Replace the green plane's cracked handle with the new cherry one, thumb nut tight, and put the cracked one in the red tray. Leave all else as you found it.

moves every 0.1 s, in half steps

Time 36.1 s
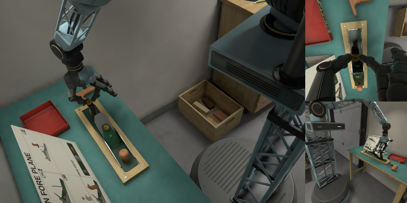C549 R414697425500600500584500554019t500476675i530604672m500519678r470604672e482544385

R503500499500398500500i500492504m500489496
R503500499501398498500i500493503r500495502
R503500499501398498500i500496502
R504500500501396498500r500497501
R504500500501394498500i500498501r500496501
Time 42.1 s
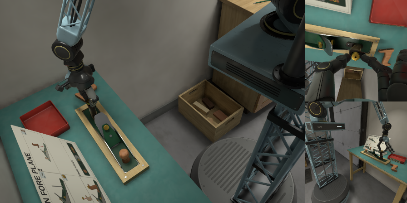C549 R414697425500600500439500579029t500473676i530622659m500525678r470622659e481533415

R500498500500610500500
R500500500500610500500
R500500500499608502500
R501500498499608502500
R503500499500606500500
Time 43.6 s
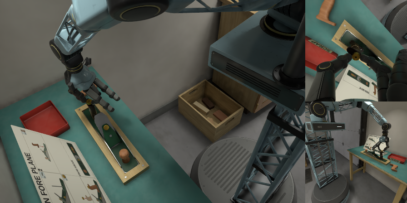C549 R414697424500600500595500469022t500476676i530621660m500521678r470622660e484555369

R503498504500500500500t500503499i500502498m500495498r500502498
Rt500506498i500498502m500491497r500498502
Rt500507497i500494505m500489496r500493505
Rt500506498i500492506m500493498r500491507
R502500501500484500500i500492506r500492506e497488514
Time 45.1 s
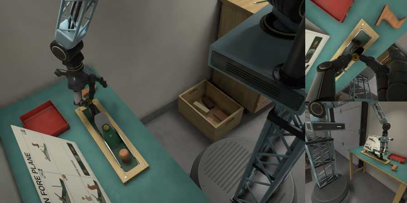C549 R414697425500600501521499598019t500476676i530598675m500519677r470597675e481537397

R501500503499392497500
R501500503501388498500
R503500504500386500500i500498500r500498501
R504500502500386500500
R503502504501386498500
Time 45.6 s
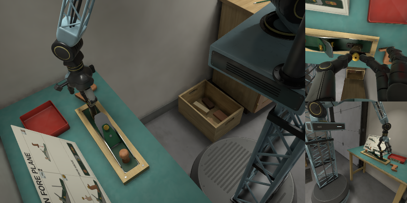C549 R414697425499600500436499577019t500477676i530595676m500519677r470595676e481533413

R503502504501384498500i500499501
R502502501501384498500
R501502503501386498500e501500555
R502502501501386498500
R502502501501386498500
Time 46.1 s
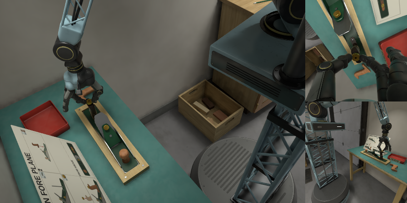C549 R414697425500600500403500475019t500477675i530595677m500519677r470594676e481532427

R502502501501384498500
R502502501501384498500
R500502500501386498500
R500502500501386498500
R500500500500386500500
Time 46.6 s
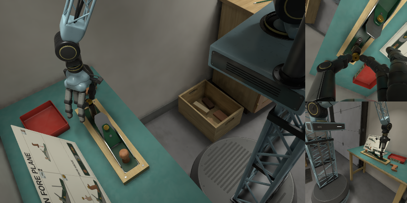C549 R414697425500600500471500404019t500477675i530595677m500519677r470594676e482535443

R500500500502388501500
R500502500503390499500
R500502500501392498500
R500502500501394498500
R502502501500396500500
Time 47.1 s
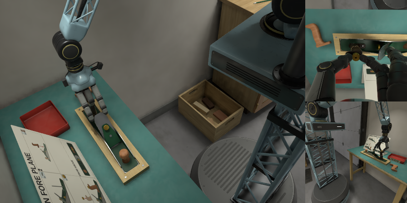C549 R414696425500600500563500422019t500477675i530595677m500520677r470594676e483539457

R501502498500398500500
R500502500500400500500t500504499m500495499
R500502500501402498500t500501500m500499500
R503500499503412499500t500499500m500501500
R501502498500444500500t500499500
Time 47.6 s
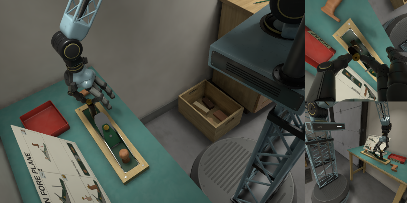C549 R414696425500600501600500495022t500476676i530595677m500521678r470594676e485545469

Rt500498500
R502502501500498500500m500501500
Rt500497500m500502500
R500500500500500500500m500503500
Ri500502499m500502500r500502499
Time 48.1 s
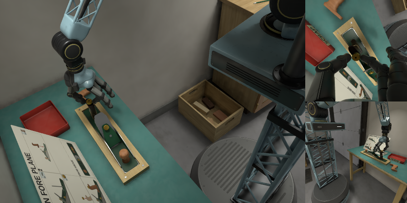C549 R414697425500600500600500499026t500473676i530595677m500523678r470594676e485546470

Ri500516491m500502500r500515492
R502498501500510500500i500521488r500517491
R501498498500544500500i500521487r500517490
R500498500499578502500i500515489r500516489
R498500499499596502500i500510492r500514490
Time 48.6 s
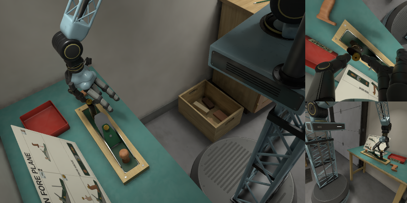C549 R414697425500600500593500463029t500472676i530618662m500525678r470616664e484544466

R500500500499600502500i500507494r500511492
R500498500498600499500
R500498500498602499500i500502498r500502498
R500500500498604499500
R500500500499606502500i500501499r500503498
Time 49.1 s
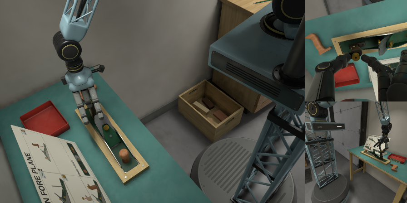C549 R414697425500600500527499404029t500472676i530624657m500525678r470622660e483538455

R502500501500608500500
R500498500500610500500r500502498
R499500502499612502500t500503500m500498500r500501499
R501500503499612502500t500505500m500496500
R504498502500600500500t500505500
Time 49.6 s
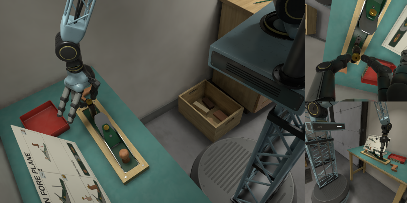C549 R414697425500600500434500425024t500475676i530624657m500523678r470625657e482534440

R502498501500560500500t500505500m500496500
Rt500501500m500499500
R500500500t500503499i500498501m500495499r500498502
Rt500506498i500493506m500491497r500493506
Rt500507497i500493506m500488496
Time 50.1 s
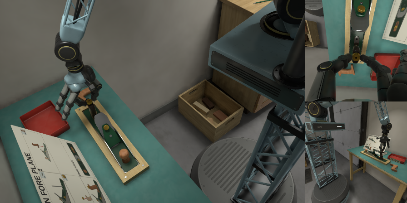C549 R414697425500600500423500437021t500477676i530621660m500521678r470621660e482533436

Ri500492506r500492506
R500500500500486500500t500508497i500492506m500489496r500492506
R501500498500448500500i500492506r500492506
R501498498500412500500i500492505r500492505e503506542
R500498500501394498500i500492505r500492505
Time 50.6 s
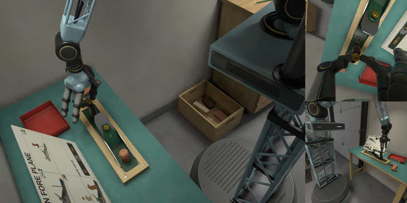C549 R414697425500600500455500411019t500477676i530609669m500520677r470609669e482534441

R500498500501392498500i500492505r500492505
R500498500500394500500i500492505r500492505
R500500500500394500500i500492504m500490497r500492505
R501498498500394500500i500493503r500494503
R501498498503394499500
